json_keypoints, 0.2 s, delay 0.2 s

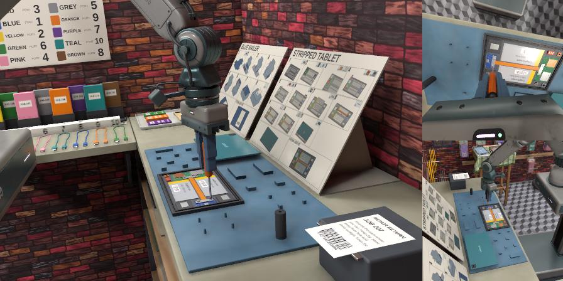R 529 17 90, 0 0 -100, -30 95 0, 15. Base. Camera 406 -747 359, 17 95 -28, 98 -19 -8
{"arm": {"points": [528.4, 16.6, 210.2, 534.2, 0.4, 90.2, 523.5, 33.7, 90.3]}, "base": [0.0, 0.0, 0.000]}

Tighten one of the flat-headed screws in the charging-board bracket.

{"arm": {"points": [528.9, 17.2, 213.4, 531.0, 7.7, 93.4, 527.0, 27.3, 93.4]}}
